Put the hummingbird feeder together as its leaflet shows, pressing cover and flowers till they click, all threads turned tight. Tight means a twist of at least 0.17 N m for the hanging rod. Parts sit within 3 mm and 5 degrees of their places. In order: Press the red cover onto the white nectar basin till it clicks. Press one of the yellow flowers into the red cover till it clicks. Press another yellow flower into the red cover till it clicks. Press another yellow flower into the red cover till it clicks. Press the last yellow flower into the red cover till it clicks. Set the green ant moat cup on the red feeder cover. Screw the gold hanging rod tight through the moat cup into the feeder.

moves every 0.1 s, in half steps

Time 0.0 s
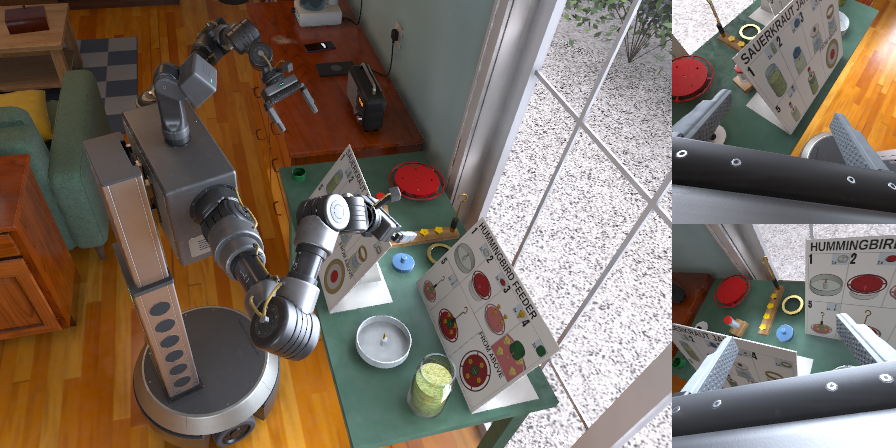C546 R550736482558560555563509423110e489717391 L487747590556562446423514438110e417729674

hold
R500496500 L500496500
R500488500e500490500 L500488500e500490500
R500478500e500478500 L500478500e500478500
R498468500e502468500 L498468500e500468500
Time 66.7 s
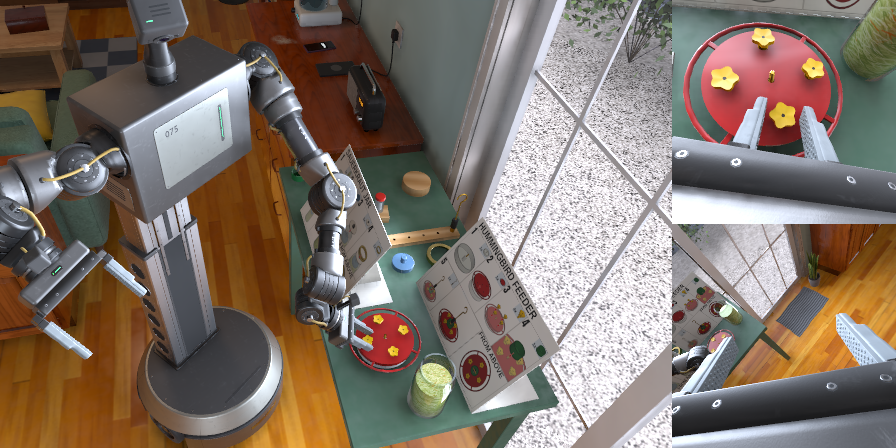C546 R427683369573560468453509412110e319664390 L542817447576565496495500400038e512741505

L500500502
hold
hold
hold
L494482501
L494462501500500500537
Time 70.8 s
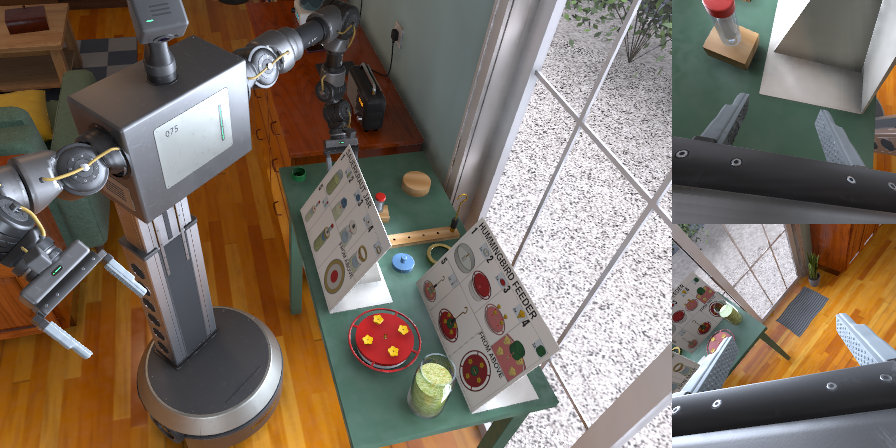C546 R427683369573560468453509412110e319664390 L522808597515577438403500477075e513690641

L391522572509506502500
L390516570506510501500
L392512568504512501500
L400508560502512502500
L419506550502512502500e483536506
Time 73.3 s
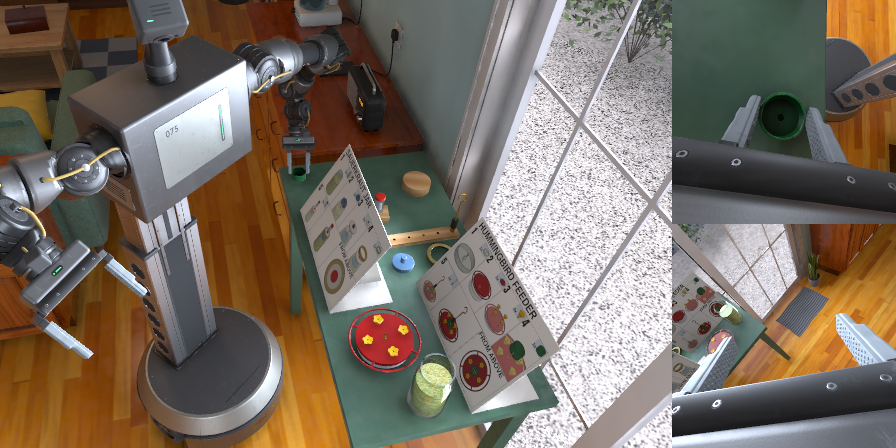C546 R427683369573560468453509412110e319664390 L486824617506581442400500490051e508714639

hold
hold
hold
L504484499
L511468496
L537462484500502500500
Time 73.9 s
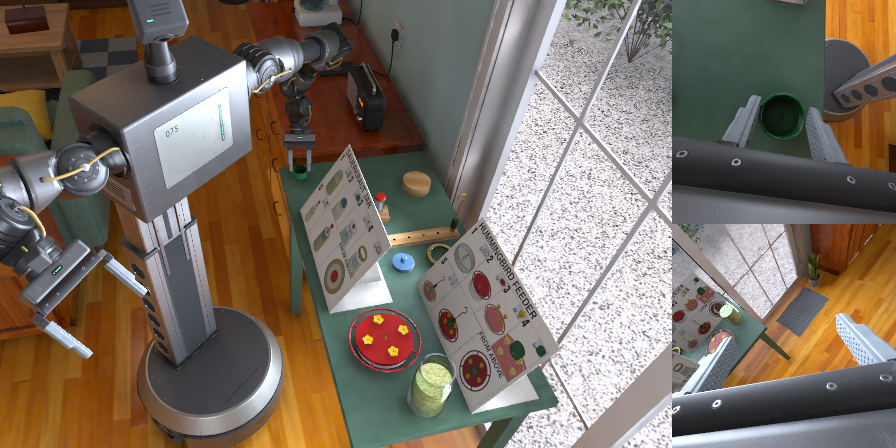C546 R427683369573560467453509412110e319664390 L487819617506581442400500490051e509710640

L567464467500506500500
L587462457500508500500
L594460453500508502500
L596458453500506502500
L596458451498506500500
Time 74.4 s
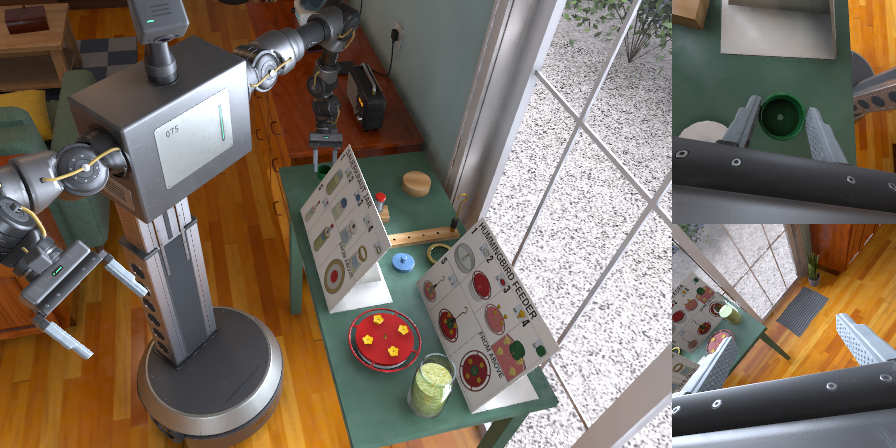C546 R427683369573560467453509412110e319664390 L511809605502581442400500496051e513690640

L593460446496504499500
L590460440494504499500
L588458434492502500500
L587458430490500500500
L582460425486498501500
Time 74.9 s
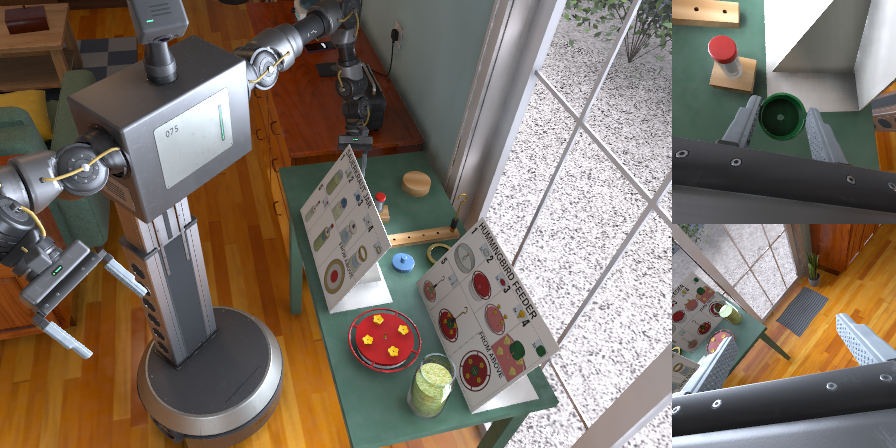C546 R427683369573560467453509412110e319664390 L534799589501577436400500498051e513683640

L578460422485498499500
L573460419485494499500
L570462414487490499500
L564466409491484498500
L561468403496480499500
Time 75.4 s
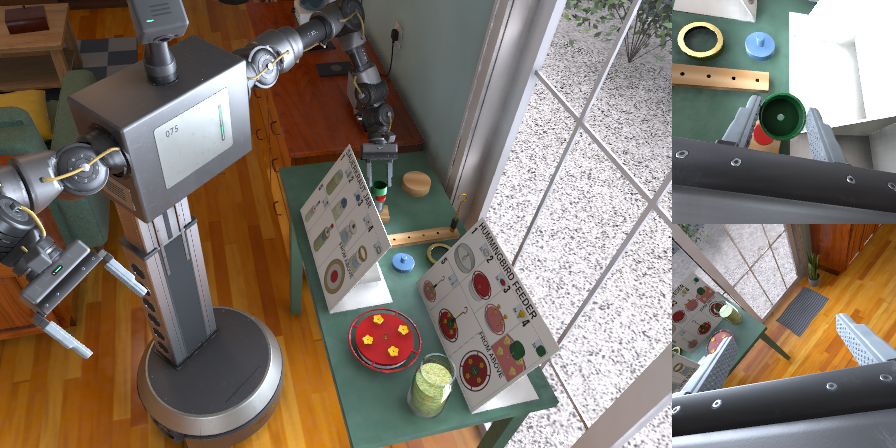C546 R427683369573560467453509412110e319664390 L553789566508570429401500489051e516687638

L557470402500476500500
L552474399502474500500
L548476398504470499500
L546478398506468501500
L542480397509466502500
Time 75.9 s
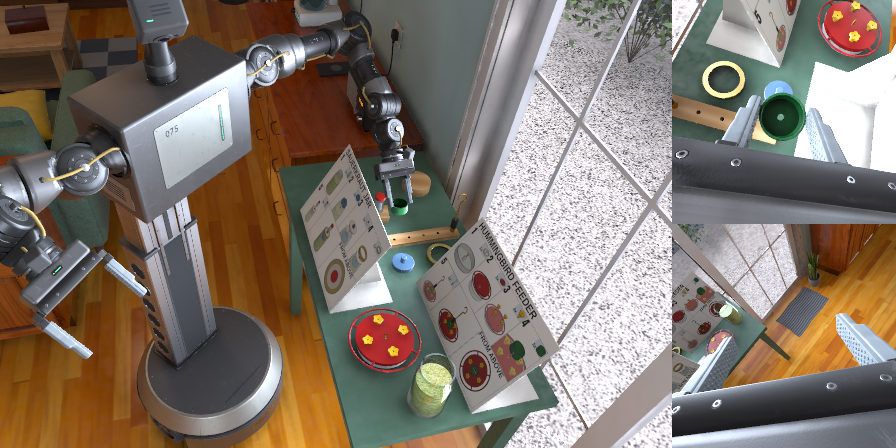C546 R427683369573560467453509412110e319664390 L566783540525572435407500464051e522697633

L539482396509466504500e552552436
L537482396511466506500e559552420
L539480394511464506500e565552400
L535486396511462506500
L535486394509462506500
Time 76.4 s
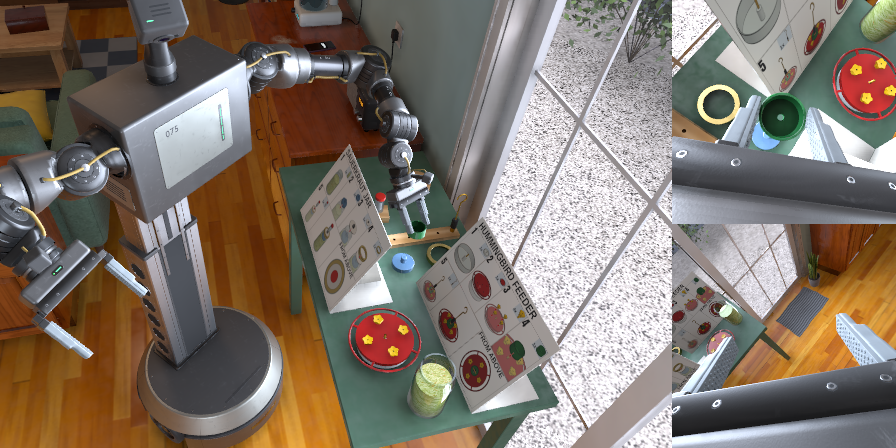C546 R427683369573560467453509412110e319664390 L576778512539579452423500436051e537711610

L531490395510464508500
L529494394510464508500
L527500394510464510500
L522506393508464510500
L516516392509464512500
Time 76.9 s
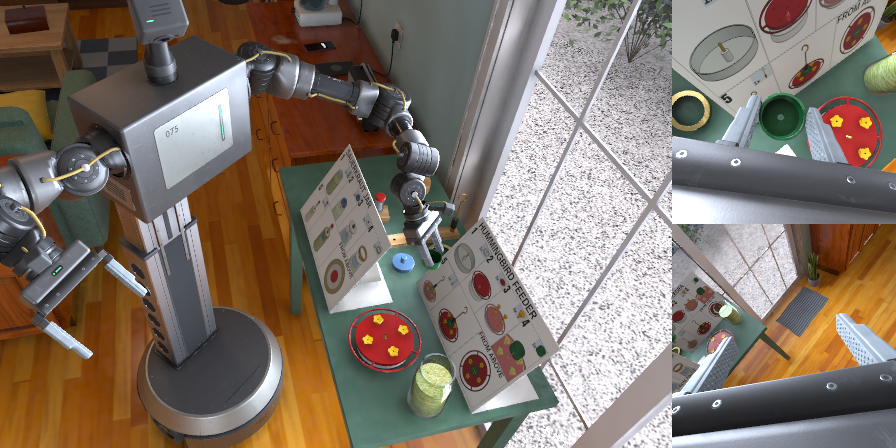C546 R427683369573560467453509412110e319664390 L583778484544585472447499415051e548716570

L506528394508466510500
L489542402506466509500
L469556412503466505500
L448562427500468500500
L432566439499470494500
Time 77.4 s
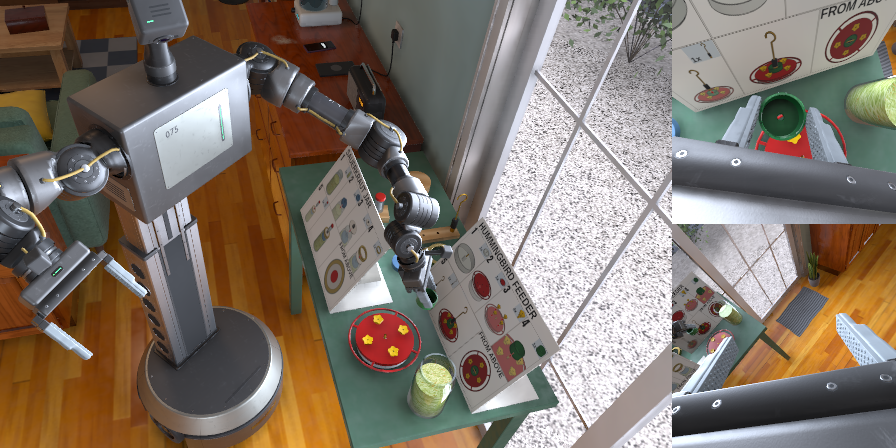C546 R427684369573560467453509412110e319664390 L577789461547588488475500403051e542720533

L421568453498474490500
L417566464498476488500
L418560472497480486500
L426552477498484488500
L446538485498488490500
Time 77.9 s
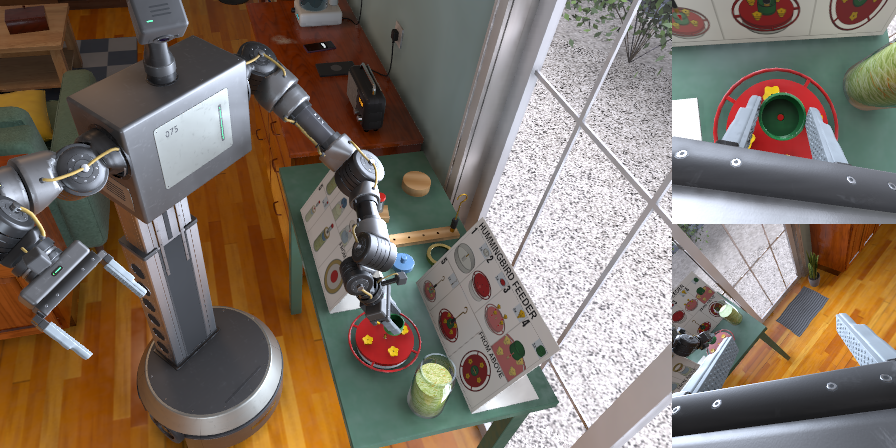C546 R427684369573560468453509412110e319664390 L557804452557582496493500400051e528733517

L468524493501492494500
L485512497
hold
hold
hold
